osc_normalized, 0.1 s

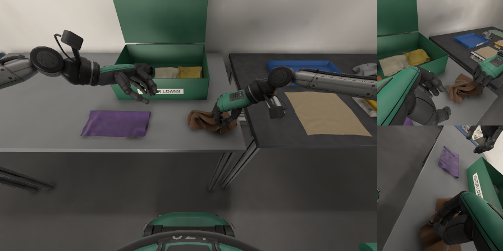R 449 -121 67, -1 3 -100, 17 99 3, 0, tips 16 44 122, 21 57 125, 4 55 124, -13 52 122, -28 54 109. L 468 119 182, -26 -66 -71, -93 37 0, 30, tips 15 -25 124, 21 -69 125, 4 -69 125, -13 -70 121, -28 -72 109. Base. Head 0 46. Camera 138 0 475, 59 0 -81, 0 -100 0

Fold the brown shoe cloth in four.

[0.014, 0.030, 0.056, 0.001, 0.002, -0.019, 1.00, 0.000, 0.000, 0.000, 0.000, 0.000, 0.000, 0.000, 0.000, 0.000, 0.000, 0.000, 0.000, 0.000, 0.000, 0.000, 0.000, 0.000, 0.000, 0.000, 0.000, 0.000, 0.37, 0.000, 0.000, 0.000, 0.000, 0.000, 0.000, 0.000, 0.000, 0.000, 0.000, 0.000, 0.000, 0.000, 0.000, 0.000, 0.000, 0.000, 0.000, 0.000, 0.000]
